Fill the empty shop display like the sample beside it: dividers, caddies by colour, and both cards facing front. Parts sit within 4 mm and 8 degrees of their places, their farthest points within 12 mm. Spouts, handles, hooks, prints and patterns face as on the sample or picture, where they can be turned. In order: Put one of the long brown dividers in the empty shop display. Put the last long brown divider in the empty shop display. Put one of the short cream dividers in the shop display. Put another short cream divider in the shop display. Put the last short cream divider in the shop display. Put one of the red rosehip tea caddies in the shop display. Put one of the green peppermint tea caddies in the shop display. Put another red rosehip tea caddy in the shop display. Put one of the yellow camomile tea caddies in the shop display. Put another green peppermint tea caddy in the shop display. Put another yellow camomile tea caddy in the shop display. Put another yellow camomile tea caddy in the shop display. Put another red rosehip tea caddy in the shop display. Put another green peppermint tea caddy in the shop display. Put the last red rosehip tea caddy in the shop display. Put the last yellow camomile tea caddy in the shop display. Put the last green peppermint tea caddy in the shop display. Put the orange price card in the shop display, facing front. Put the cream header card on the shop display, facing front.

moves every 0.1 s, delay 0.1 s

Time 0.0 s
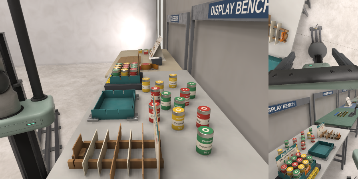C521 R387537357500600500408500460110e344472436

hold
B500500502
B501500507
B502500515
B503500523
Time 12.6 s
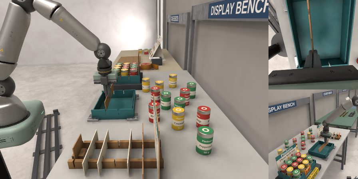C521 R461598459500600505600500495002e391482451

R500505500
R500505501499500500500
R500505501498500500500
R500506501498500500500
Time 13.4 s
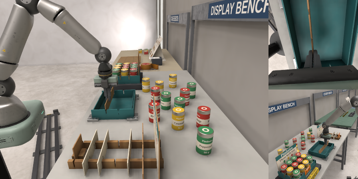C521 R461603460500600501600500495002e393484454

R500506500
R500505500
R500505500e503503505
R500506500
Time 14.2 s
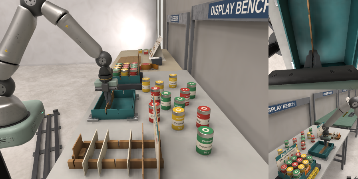C521 R461608460500600500600500495002e396486456

R500506500
hold
hold
R500501500500500500520
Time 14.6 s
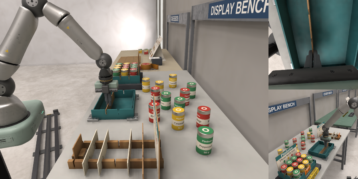C521 R461610460500600500600500495002e397487457

hold
hold
hold
hold
R500496500
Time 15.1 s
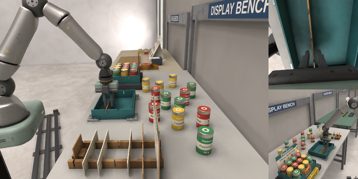C521 R461610460500600500600500495022e397487457

R500491500
R500481500
R501472499
R504466494498500500500
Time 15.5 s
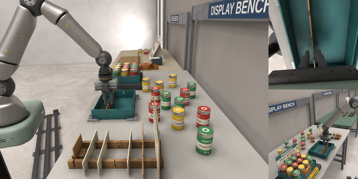C521 R461606460500600500600500495022e395485456

R508467488496500501500
R514476477494500501500
R520486467491500501500
R525495460489500501500
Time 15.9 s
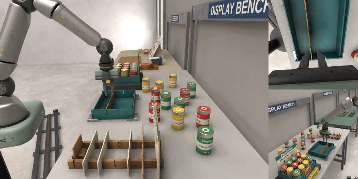C521 R465592454500600495600500495022e390482453

R528501457487500501500e524516509
R529503453486500501500e527519510
R529503454487499501500e528521507
R529503453487500501500
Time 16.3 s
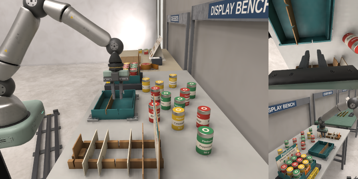C521 R477591436499597476600500495022e400489456

R529503453486500501500
R529502454486500501500
R529502455487500500500
R526502459488499500500
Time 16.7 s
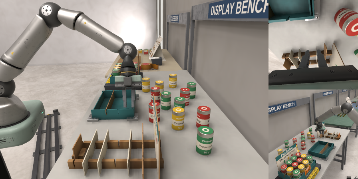C521 R491592415497590457600501495022e413499457

R522502466490499501500
R515501476493500500500
R509500485496500500500
R504500493498500500500
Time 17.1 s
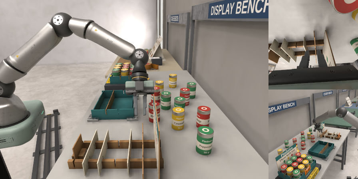C521 R501593401497583444600501495022e423509456

hold
hold
hold
R500507500
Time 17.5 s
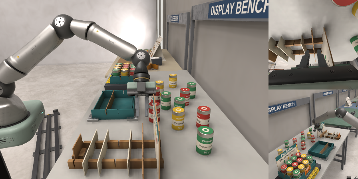C521 R502593399497582443600501495022e424510455

R500515498500500499500
R500524498e507511505
R500529498
R500524499
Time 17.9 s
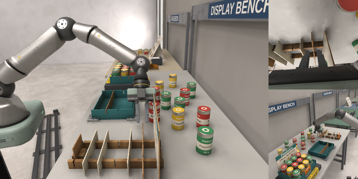C521 R502601398498582443600500495022e425513456

R500514499
hold
hold
R500500500500499500478
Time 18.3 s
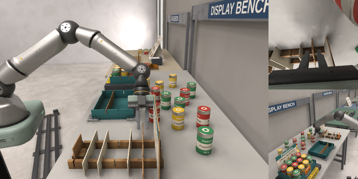C521 R502606398497582443600500495022e428516457

hold
R500500501
hold
hold
hold
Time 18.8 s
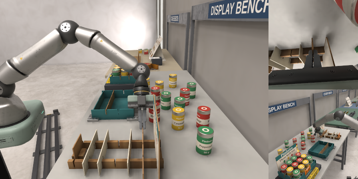C521 R502607398498582443600500496002e427516457

R500497500
R500494500
R500487500
R500479500
R500468500
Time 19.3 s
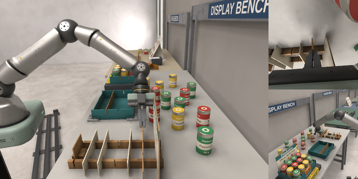C521 R502604398498582443600500496002e427515457

R500459500
R500452501
R499449502e487484499
R499448504e487485500
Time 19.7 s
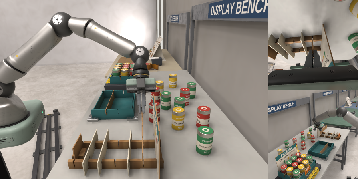C521 R502586398498582443600500496002e421507455

R499451507
R497458515499501500500
R494468525
R492480537
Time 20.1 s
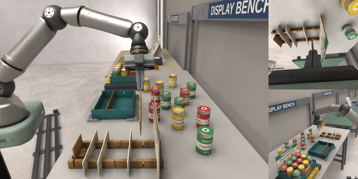C521 R501565402498582443600499496002e415500455

R490490544
R490496550
R489497552
R488497552
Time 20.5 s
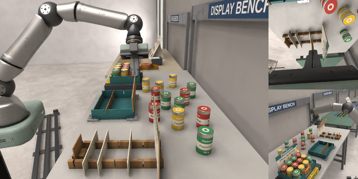C521 R497559421498582442600499496002e409497461

R489498552e488500520
R489500551e490503521
R489504550e491504519
R489510549e494506519
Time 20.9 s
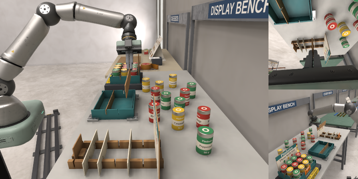C521 R491558444498582442600499496002e403497470

R490516547e496508519
R491523546e497510520
R491527545e498512520
R490529544501500500500e499514520
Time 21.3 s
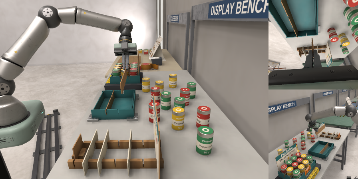C521 R485565465498582442600499495002e400500479

R490529544e499516520
R491529542e501518520
R492530540e502519519
R493529532e502518517
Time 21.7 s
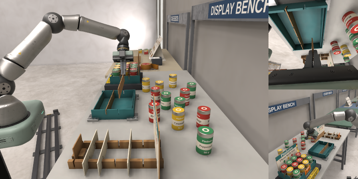C521 R480578484498582443600500495002e399507488

R494527523
R497520513
R499513506
R500507501
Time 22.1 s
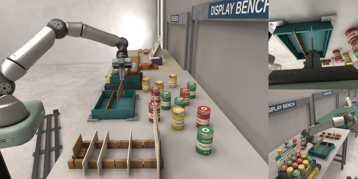C521 R478589495498582443600500495002e400514493

R500502500
hold
hold
R500501499501500501500
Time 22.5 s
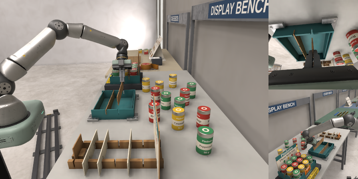C521 R478591495498582443600500495002e400514494

R500503499503500500500
R501505498504500500500
R500504497503500500500
R500504496
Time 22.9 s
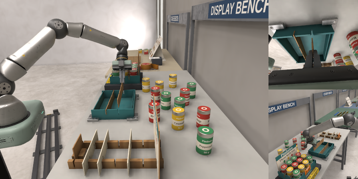C521 R478592494497584446600500495002e401513493

R500504497
R500504499
R500505500
R500505500499500500500
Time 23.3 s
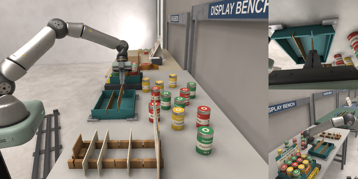C521 R478594494497585447600500495002e401513492

R500506500
R500505500499500500500
R500505500499500500500
R500505501499500500500
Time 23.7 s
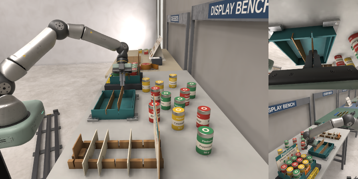C521 R478596494497584446600500495002e401514493

R500505501498500500500
R500505501
R500506501499500500500
R500505501499500500500
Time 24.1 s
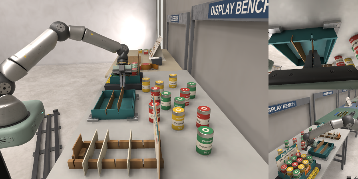C521 R478599494497583444600500495002e402516494

R500505501
R500505500
R500506500
R500506500
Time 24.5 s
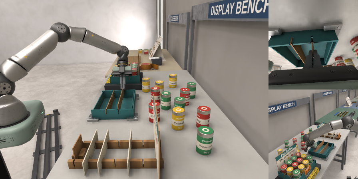C521 R478601494497582443600500495002e402518495

R500506500499500500500
R500506500
R500505500
R500505500
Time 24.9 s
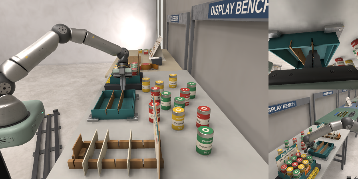C521 R478604494497582443600500495002e403519496

R500506500
R500506500
R500505500
R500505500
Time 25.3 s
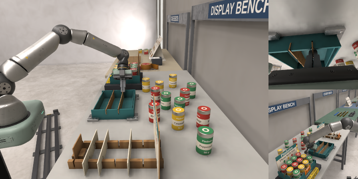C521 R478606494497582443600500495002e403520496

hold
hold
R500501500500500500520
hold
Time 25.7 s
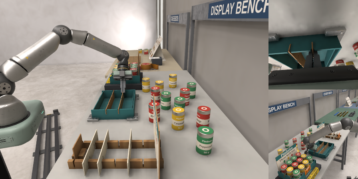C521 R478607494497582443600500495002e403521496

hold
hold
hold
R500496500
R500491500
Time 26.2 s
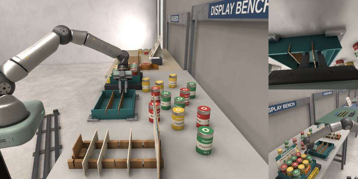C521 R478607494497582443600500495022e403521496

R500482500
R500471500
R499465494501500500500e491481493
R497467485502500500500e489476489
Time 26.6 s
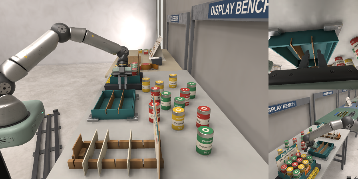C521 R478599494497582443600500495022e402517495

R494476473504500500500e489471483
R492487461506500500500e489469478
R490496453507500500500
R489502450507500500500
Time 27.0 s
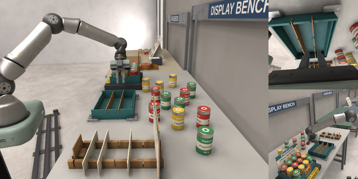C521 R476589483497585448600500495022e397505487

R489504448507500499500
R489503448507500499500
R489503449507500500500
R489503448507500500500
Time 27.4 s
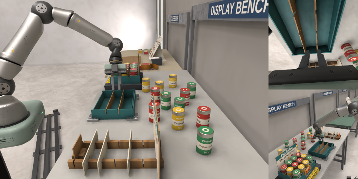C521 R472590460498591458600500496022e394493474

R489503448508500499500e495485470
R488503448508500499500
R489503448507500499500
R489503448507500499500
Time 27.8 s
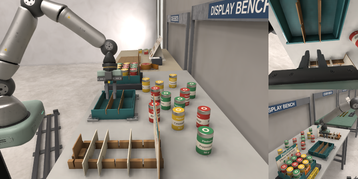C521 R467592436498595469600500496022e393486460

R489503448507500500500
R489503448507500500500
R489503449508500499500
R489503449508500499500
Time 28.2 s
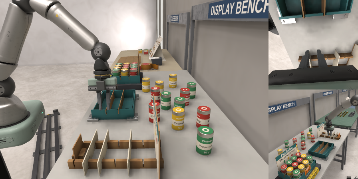C521 R463593413499598480600500496022e394483446

R489503448507500499500e507501473
R489503448507500500500e509503474
R489503451507500500500
R491503455506500499500
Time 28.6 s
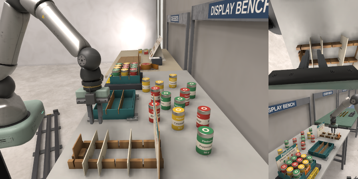C521 R459594390499600491600500496022e397483433

R493502465505500499500
R495501475504500500500
R497501486502500500500
hold
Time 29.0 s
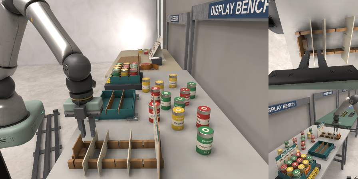C521 R456595374500600500600500496022e400485423

hold
hold
R500507500
R500515500
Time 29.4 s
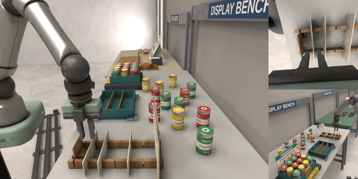C521 R456595373500600500600500496022e400485422

R500524500
R499529500
R500524501
R500515500
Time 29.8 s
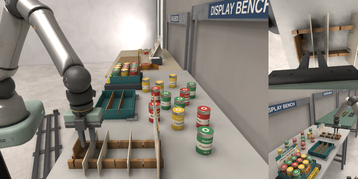C521 R456605373500600500600500496022e405489420

R500506500
hold
hold
R500500500500501500478
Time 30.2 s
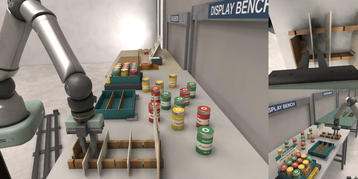C521 R456609373500600500600500496022e407490419

hold
hold
hold
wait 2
R500498500
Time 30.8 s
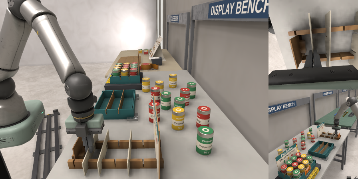C521 R456609373500600500600500495002e407490419

R500494500
R500486500e494495507
R500478501
R501470506500503500500
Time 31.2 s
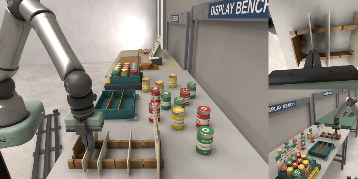C521 R456606373500600500600500495002e405489420

R502467512500507500500
R503471523500512500500
R505477532500517500500
R506484540501521500500
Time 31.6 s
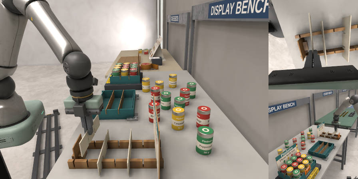C521 R457593379500600500599500484002e398484426

R506490543501524500500
R506495545501525500500
R507498545501525500500e494497522
R507501545501525500500
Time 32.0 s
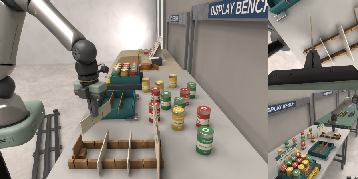C521 R459587397501600501587500451002e391480434

R507504545501524500500
R507505544501524499500
R507506545501525499500
R506506545500525500500
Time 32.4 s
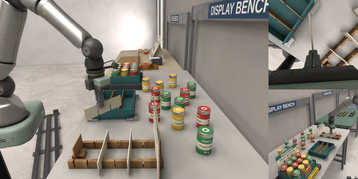C521 R461589417502600501563500423002e389480443

R506505544500525500500
R507505544501524499500e499505525
R507505543501524499500
R507506541500523499500
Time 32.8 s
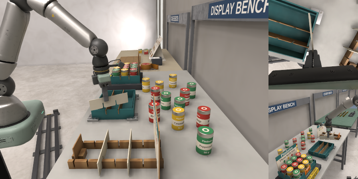C521 R463591437503600501530500405002e389482453

R505505537500521499500
R504504529500516499500
R503503519500510500500
R502502509501505500500
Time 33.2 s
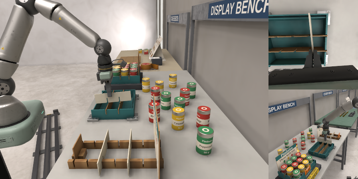C521 R465593453504600499500499400002e388484463

hold
hold
hold
R499502500
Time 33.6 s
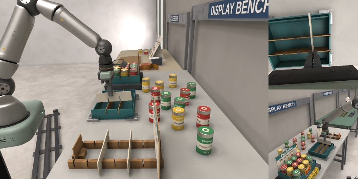C521 R465594456504600500495500400002e388485464

R499504500
R500506500
R500506500
R499506500
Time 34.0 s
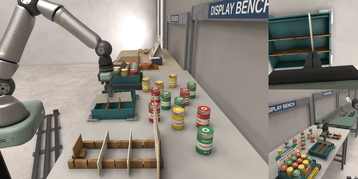C521 R465595456504600500495500400002e389485464

R498505500
R498504500
R498504501
R499505501
